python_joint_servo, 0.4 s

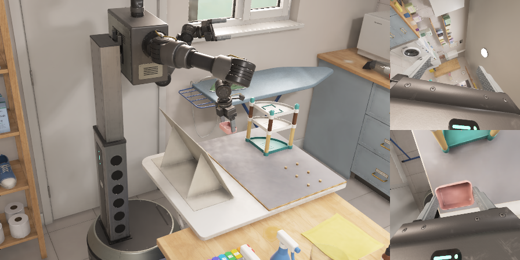R joints 93 64 -122 137 -62 -31 -28, 365 -369 1035, 23 2 -97, 6 -100 0, 79. L joints 27 -5 -25 133 -23 -54 -93, 521 -28 1398, 76 -62 20, -46 -29 84, 110. Torso joints 923. Base. Camera -623 -1908 2010, 41 77 -48, 89 -44 4
right.servo_j([1.624, 1.124, -2.125, 2.385, -1.075, -0.547, -0.491])
right.gripper.move(0.079)
left.servo_j([0.476, -0.095, -0.430, 2.318, -0.397, -0.942, -1.617])
left.gripper.move(0.110)
torso.move(0.923)
base.move(0.000, 0.000, 0.000)

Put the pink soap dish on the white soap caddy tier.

right.servo_j([1.883, 1.223, -2.061, 2.293, -1.227, -0.237, -0.608])
right.gripper.move(0.069)
left.servo_j([0.487, -0.092, -0.431, 2.319, -0.402, -0.950, -1.603])
torso.move(0.920)
